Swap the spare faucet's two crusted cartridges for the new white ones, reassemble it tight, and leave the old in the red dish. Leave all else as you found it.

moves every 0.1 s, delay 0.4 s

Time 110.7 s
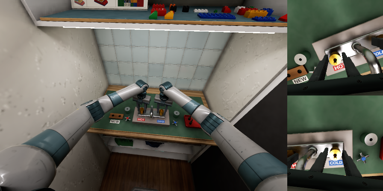C545 R537684387500600500599500490047e584610315 L497684391500600500599500490046e437608330

R499499498500422500500 L499499498500422500500
R500499498500423500500 L499499499500423500500
R500498499500424500500 L499499498500424500500
R500499499500424500500e500486508 L500499498500424500500e516510492
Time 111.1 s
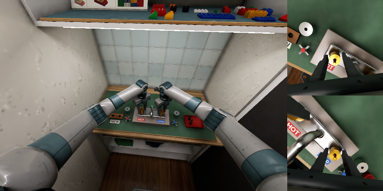C545 R537684387500600500562500579047e586606317 L497684391500600500562500579046e441613327

R500498499500425500500 L500499498500424501500
R500499499500427500500 L500499499500427501500
R500499499500446500500 L500499498500446501500
R500499499500471500475 L499500498500472500475
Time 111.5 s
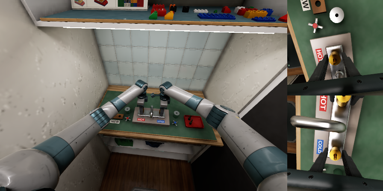C545 R537684387500600500491500600047e587602319 L497684391500600499491501600046e444618324

R500499498500508500500 L499499499501509500500
R499499498500540500500 L499499499501540500500
R499499498500562500500e495508498 L499499499501561500500e490487511
R499499499500571500500 L499499499501571500500
